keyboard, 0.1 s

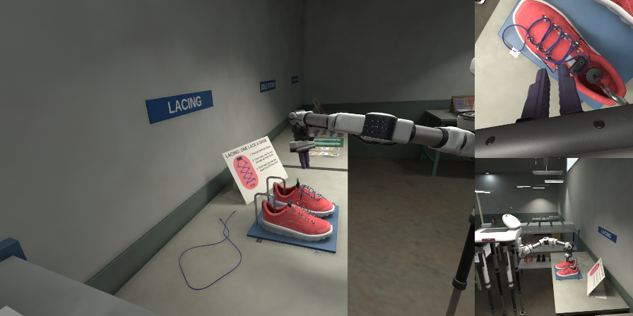R 279 409 1032, 10 97 -21, -88 -1 -47, 12. Base. Camera 639, -3 32 95, 100 9 0

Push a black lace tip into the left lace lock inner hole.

> a1 s5 i1 q10 j1
